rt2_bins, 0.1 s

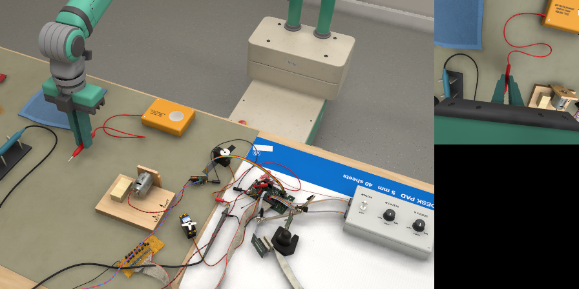R 841 -217 61, 8 1 -100, -5 100 1, 10. Camera 1425 414 912, -61 -29 -74, -42 91 0

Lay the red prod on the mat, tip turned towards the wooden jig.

0 128 125 128 125 128 162 254
